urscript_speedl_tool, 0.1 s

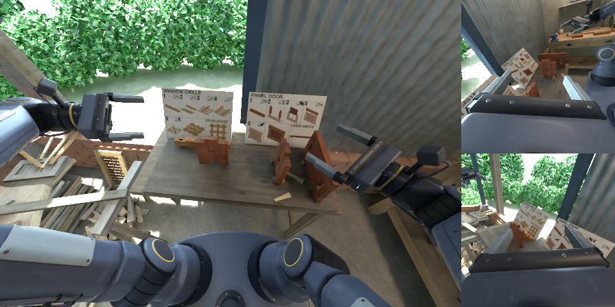R 244 288 264, -59 10 80, 76 -25 59, 110. L -255 269 348, 94 20 26, 20 29 -94, 110. Base. Camera 719, 0 78 63, 100 0 0

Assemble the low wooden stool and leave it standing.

speedl(in_tool([-0.070, -0.061, 0.224, 0.34, -0.16, -0.43]), a=5) # right
rq_move(0) # right
speedl(in_tool([-0.013, 0.021, 0.041, 0.09, -0.70, -0.11]), a=5) # left
rq_move(0) # left
set_base([0.000, 0.000, 0.00])
